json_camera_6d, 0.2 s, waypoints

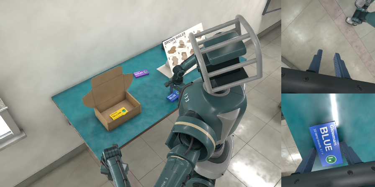R 237 7 1547, 1 70 71, -68 -52 52, 64. L -109 386 1020, 1 71 71, 98 15 -16, 30. Base. Camera 1128, 0 -70 -71
{"right": {"position": [0.237, 0.007, 1.547], "rotation": [-0.737, 0.487, -0.468, -0.675, -0.523, 0.520], "gripper": 0.064}, "left": {"position": [-0.109, 0.386, 1.020], "rotation": [0.218, -0.690, 0.690, 0.976, 0.148, -0.161], "gripper": 0.030}, "base": [0.000, 0.000, 0.000]}

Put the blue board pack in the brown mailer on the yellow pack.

{"right": {"position": [0.238, 0.007, 1.547], "rotation": [-0.738, 0.487, -0.467, -0.675, -0.523, 0.521], "gripper": 0.047}, "left": {"position": [-0.108, 0.386, 1.020], "rotation": [0.218, -0.690, 0.691, 0.976, 0.146, -0.162], "gripper": 0.030}, "base": [0.000, 0.000, 0.000]}
